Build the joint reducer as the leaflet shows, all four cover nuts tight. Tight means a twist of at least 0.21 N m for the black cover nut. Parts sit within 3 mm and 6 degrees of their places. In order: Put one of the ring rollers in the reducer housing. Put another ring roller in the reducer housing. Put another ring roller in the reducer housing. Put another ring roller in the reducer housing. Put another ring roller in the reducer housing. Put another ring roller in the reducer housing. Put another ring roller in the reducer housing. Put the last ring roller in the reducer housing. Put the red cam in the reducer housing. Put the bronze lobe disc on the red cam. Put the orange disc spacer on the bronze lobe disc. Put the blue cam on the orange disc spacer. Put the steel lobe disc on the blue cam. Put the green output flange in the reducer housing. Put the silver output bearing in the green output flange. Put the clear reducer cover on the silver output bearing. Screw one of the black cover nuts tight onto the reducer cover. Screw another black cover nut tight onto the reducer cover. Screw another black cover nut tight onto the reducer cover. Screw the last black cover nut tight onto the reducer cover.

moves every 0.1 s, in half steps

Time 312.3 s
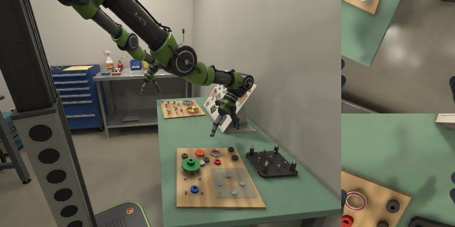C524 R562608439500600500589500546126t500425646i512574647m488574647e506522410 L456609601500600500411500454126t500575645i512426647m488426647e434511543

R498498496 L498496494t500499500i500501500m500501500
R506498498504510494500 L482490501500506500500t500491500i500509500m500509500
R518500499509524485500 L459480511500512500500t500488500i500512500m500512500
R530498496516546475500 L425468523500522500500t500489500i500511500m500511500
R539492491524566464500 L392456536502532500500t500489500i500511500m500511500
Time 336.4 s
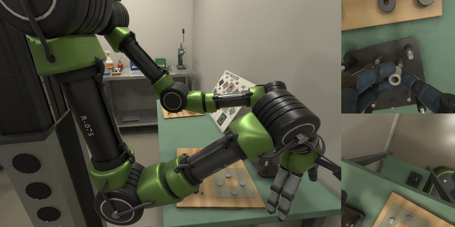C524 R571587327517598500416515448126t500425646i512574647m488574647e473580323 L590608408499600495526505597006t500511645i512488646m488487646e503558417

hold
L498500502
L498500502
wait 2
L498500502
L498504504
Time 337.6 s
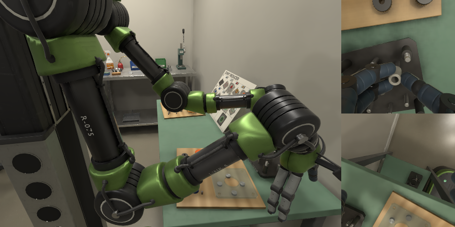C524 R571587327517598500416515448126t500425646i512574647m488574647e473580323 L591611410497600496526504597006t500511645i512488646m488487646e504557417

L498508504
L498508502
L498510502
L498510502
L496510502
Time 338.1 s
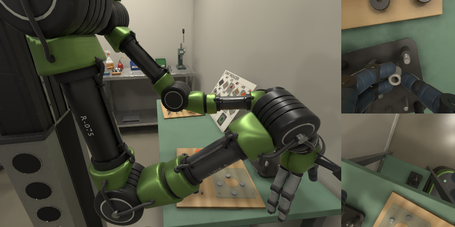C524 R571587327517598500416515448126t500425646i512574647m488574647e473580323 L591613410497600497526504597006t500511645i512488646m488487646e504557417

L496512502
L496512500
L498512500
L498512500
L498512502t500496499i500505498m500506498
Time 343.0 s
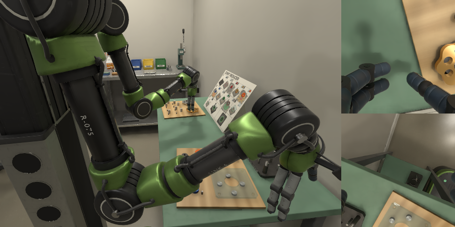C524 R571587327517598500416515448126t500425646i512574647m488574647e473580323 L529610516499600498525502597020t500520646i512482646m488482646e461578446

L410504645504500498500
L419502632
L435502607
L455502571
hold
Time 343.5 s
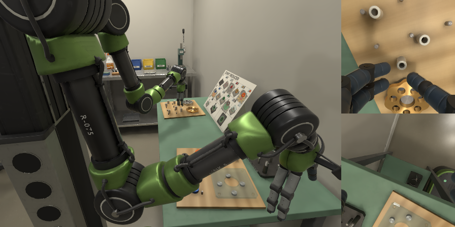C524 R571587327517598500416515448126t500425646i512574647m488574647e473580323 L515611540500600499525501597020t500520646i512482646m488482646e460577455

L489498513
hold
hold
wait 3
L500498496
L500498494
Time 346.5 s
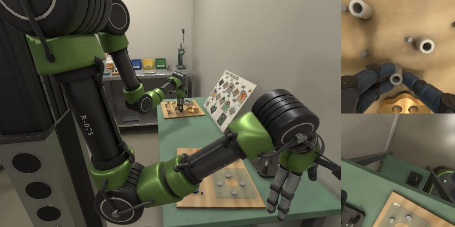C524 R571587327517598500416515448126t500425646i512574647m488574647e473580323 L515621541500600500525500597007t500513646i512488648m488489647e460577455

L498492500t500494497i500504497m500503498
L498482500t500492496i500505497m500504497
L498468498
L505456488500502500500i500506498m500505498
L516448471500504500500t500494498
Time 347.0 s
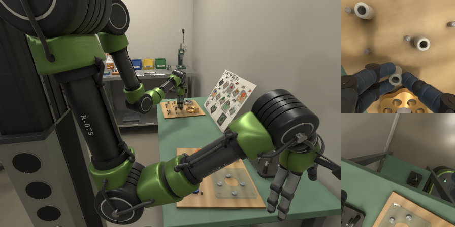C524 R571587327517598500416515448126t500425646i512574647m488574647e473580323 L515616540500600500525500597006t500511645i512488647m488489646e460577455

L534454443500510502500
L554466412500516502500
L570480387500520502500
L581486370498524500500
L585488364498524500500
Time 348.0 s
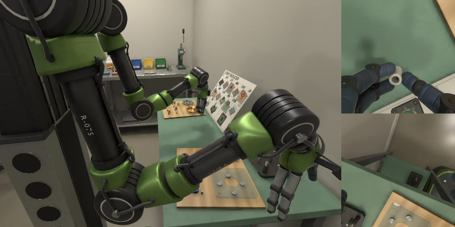C524 R571587327517598500416515448126t500425646i512574647m488574647e473580323 L546608493499600501552500585006t500512645i512488647m488489646e463578442

L587490362496526500500
L587488362496526500500
L587488362498526500500
L586488360498524500500
L588488360498524500500
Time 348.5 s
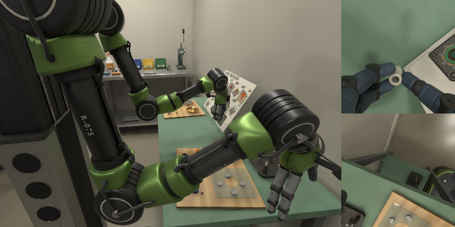C524 R571587327517598500416515448126t500425646i512574647m488574647e473580323 L564606464497600500567502574006t500512645i512488647m488489646e472576438

L587488362498526500500
L587488362498526500500
L587490362496526500500
L586490360496526500500
L586494360496526500500
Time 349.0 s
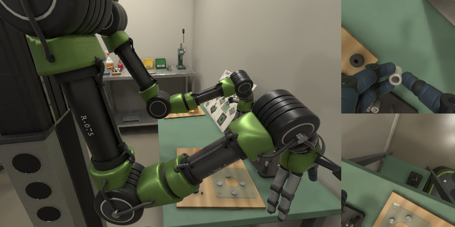C524 R571587327517598500416515448126t500425646i512574647m488574647e473580323 L583604435496600499580503560006t500512645i512488647m488489646e487570430

L586496360498526500500
L585496362498526500500
L585496364498524498500
L583496368498524498500
L574504383498522498500
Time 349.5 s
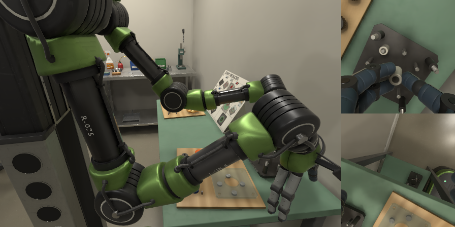C524 R571587327517598500416515448126t500425646i512574647m488574647e473580323 L602604406495600499589505545006t500512645i512488647m488489646e505557418

L558516406498518498500
L538530437498512498500
L520540467
L507536489
L500524498
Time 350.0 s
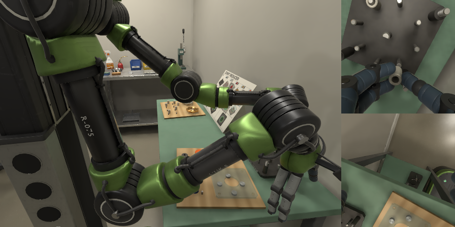C524 R571587327517598500416515448126t500425646i512574647m488574647e473580323 L610610392495600499593505537006t500512645i512488647m488489646e514546412

L498512502
hold
hold
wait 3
L496498504
L494498504
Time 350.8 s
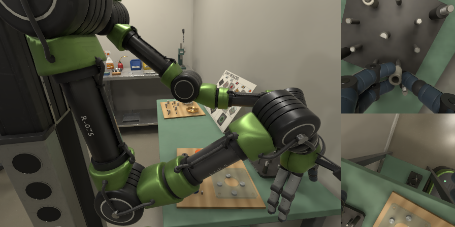C524 R571587327517598500416515448126t500425646i512574647m488574647e473580323 L610612392496600499593504537006t500512645i512488647m488489646e514546412

L494498504
hold
hold
hold
L498498504500500502500
L500498506502500502500
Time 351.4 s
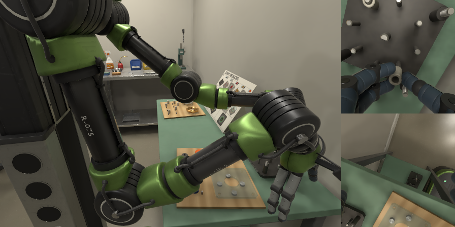C524 R571587327517598500416515448126t500425646i512574647m488574647e473580323 L610612392495600499593505537006t500512645i512488647m488489646e513546412

hold
L500502504
L498504502
L498508502
L496510500
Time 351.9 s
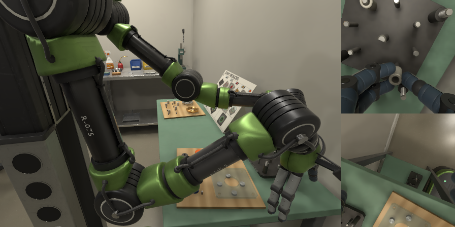C524 R571587327517598500416515448126t500425646i512574647m488574647e473580323 L610613393495600500593505537006t500512645i512488647m488489646e514545412

L496510500
L496510500
L498512502
L498512502t500496499m500503499
L496512502
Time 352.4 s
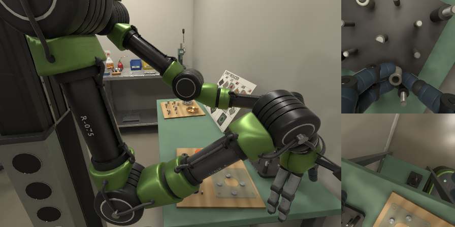C524 R571587327517598500416515448126t500425646i512574647m488574647e473580323 L610616393495600500593505537006t500512645i512489647m488489646e515544411

L496510502i500505498
L496510502
L496512502
L496512502
L496512502
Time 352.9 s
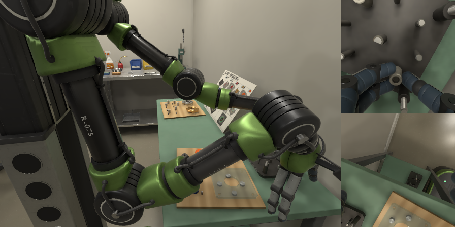C524 R571587327517598500416515448126t500425646i512574647m488574647e473580323 L610618393495600500593505537006t500512646i512489647m488489646e516543411

L496510502
L496508502
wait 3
Lt500496499i500504499
Lt500499500i500501500m500501500
L498496502t500501500i500499500m500499500
Lt500502500i500498500m500498500
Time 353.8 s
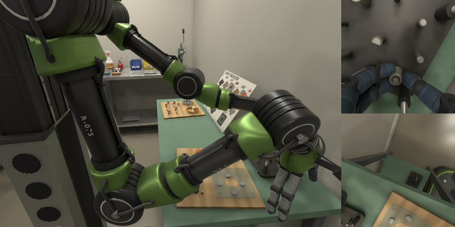C524 R571587327517598500416515448126t500425646i512574647m488574647e473580323 L610620393495600500593505537008t500513646i512488647m488489646e516543411

Lt500503500i500497500m500497500
Lt500504500i500496500m500496500
Lt500505500i500495500m500494500
hold
Lm500497500
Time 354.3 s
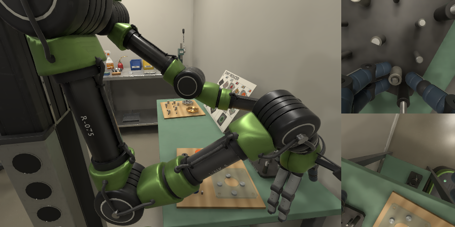C524 R571587327517598500416515448126t500425646i512574647m488574647e473580323 L610620393495600500593505537019t500518646i512483647m488482646e516542411

Lm500499500
hold
L496496502
L496494502
L496482502
L496468502
L494446504
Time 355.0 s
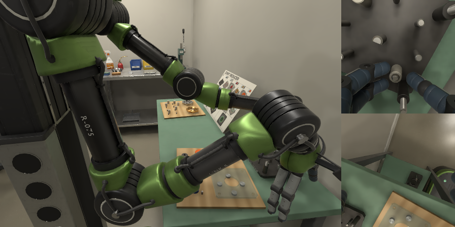C524 R571587327517598500416515448126t500425646i512574647m488574647e473580323 L610617393495600500593505537021t500519646i512482647m488482646e515544411

L489430511500496500500
L467432546502482500500
L440448586502468500500
L418472620502456500500
L407488635502450500500
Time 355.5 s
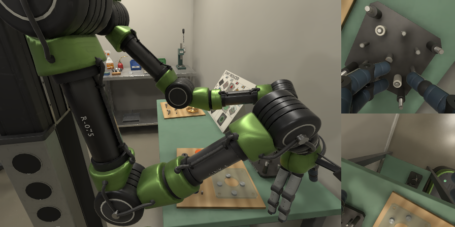C524 R571587326517598500416515448126t500425646i512574647m488574647e473580323 L603606404496600500587504550021t500519646i512482647m488482646e506555417

L404496641502446500500
L404500641504446500500
L404502641504446502500
L403502639504446502500
L404504641502446500500
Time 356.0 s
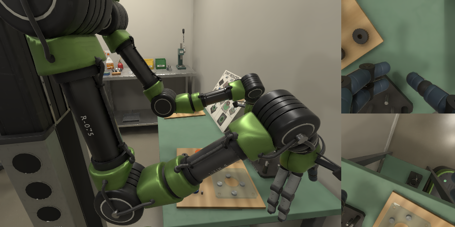C524 R571587327517598500416515448126t500425646i512574647m488574647e473580323 L584606433497600500562502579021t500519646i512482647m488482646e491568428

L404504641502446500500
L404504641502446500500
L406504641504446500500
L406506641504446500500
L405506639502446500500
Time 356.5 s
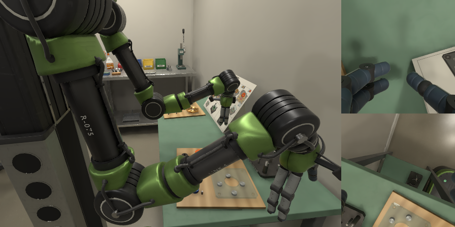C524 R571587327517598500416515448126t500425646i512574647m488574647e473580323 L564606462498600500527501596021t500519646i512482647m488482646e478574437

L403506639502446502500
L403504639502446500500
L405504639504446500500
L405504639504446500500
L405504639502446500500
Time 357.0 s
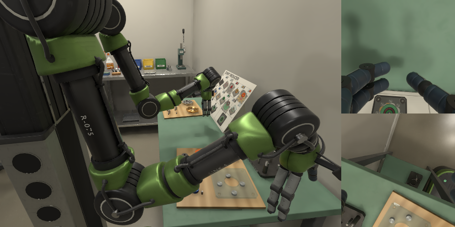C524 R571587327517598500416515448126t500425646i512574647m488574647e473580323 L545608492499600500488500599021t500519646i512482647m488482646e470576444

L405502639502448500500
L405502639502448500500
L405504637502448500500
L405504637502446500500
L405504637502446500500
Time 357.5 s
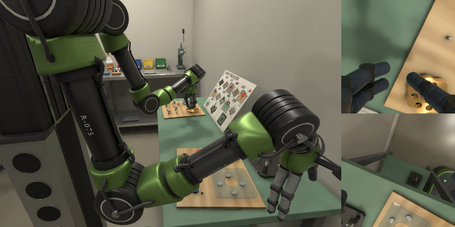C524 R571587327517598500416515448126t500425646i512574647m488574647e473580323 L525609521499600499451500587021t500519646i512482647m488482646e469575454

L405502637502446500500
L407502635502448500500
L420502616502456500500
L436500589502466500500
L460498553502480500500
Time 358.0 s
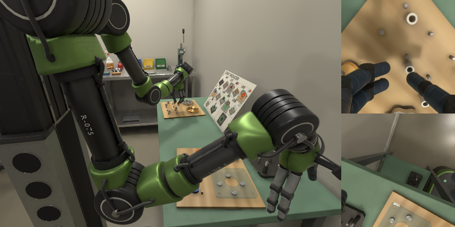C524 R571587327517598500416515448126t500425646i512574647m488574647e473580323 L508610547500600499424501566021t500519646i512482647m488482646e470570468

hold
hold
hold
hold
hold
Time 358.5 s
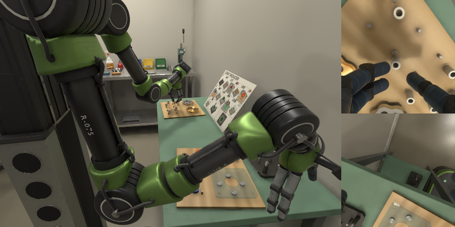C524 R571587327517598500416515448126t500425646i512574647m488574647e473580323 L506610550500600500422500562021t500519646i512482647m488482646e470569470

hold
hold
L500498496
L502498494
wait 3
L498520500500498500500
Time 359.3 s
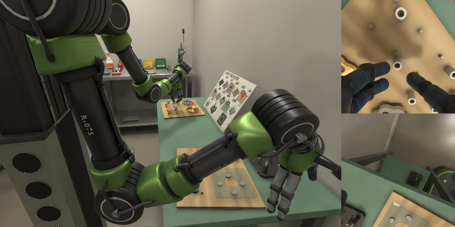C524 R571587327517598500416515448126t500425646i512574647m488574647e473580323 L506610550500600500422500562021t500519646i512482647m488482646e470569470

L498540500
L498554500
L498552498
L498540498
L498524498
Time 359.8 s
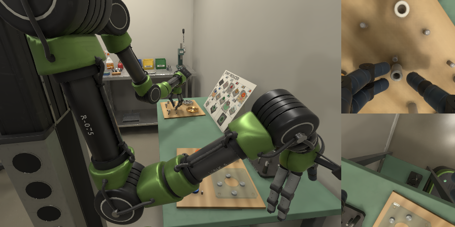C524 R571587327517598500416515448126t500425646i512574647m488574647e473580323 L506619550500600500421500562021t500519646i512482647m488482646e469570469

hold
L498502498
L498500498
hold
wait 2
Lt500494499i500506499m500505500
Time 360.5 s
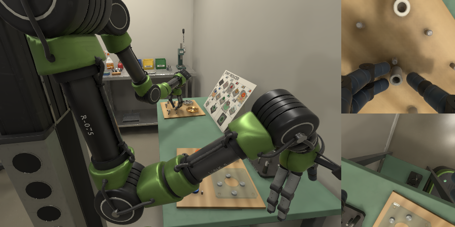C524 R571587327517598500416515448126t500425646i512574647m488574647e473580323 L506621550500600500421500562020t500519646i512482647m488482646e469570469

hold
Lt500494500i500506500
Lt500495500i500505500m500505500
Lt500495500i500505500m500505500
Lt500500499i500501500m500505500
L498496498t500497498i500502499m500502499
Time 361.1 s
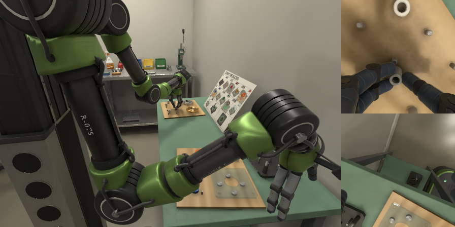C524 R571587327517598500416515448126t500425646i512574647m488574647e473580323 L506621550500600500421500562008t500513646i512488647m488488647e469570469

L498492498t500493497i500504498m500503498
L500480498t500493498
L500466494502498500500t500495499i500503499
L509456479506492496500
L519454457513482489500
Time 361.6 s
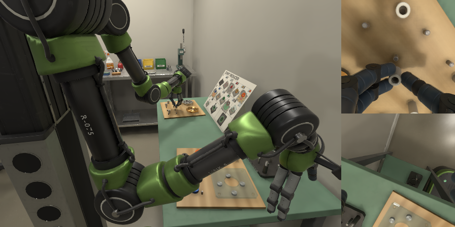C524 R571587327517598500416515448126t500425646i512574647m488574647e473580323 L506616549501600501421500561006t500511645i512489647m488487647e469570469

L535460423524468476500
L549466392537454461500i500504498m500504498
L559470370542444445500t500495498m500505498
L564474357539440431500i500505498
L566476353527442424500
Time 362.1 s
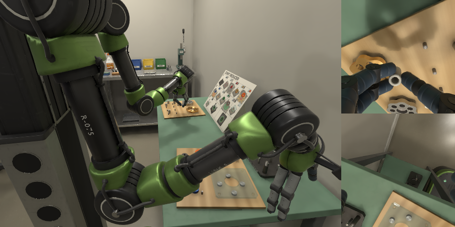C524 R571587327517598500416515448126t500425646i512574647m488574647e473580323 L518609529524592530407514534006t500511645i512489646m488487646e460578449

L568480351511444421500
L572484351491448424500
L574488351473452430500
L576488350458456437500
L576488350444460444500
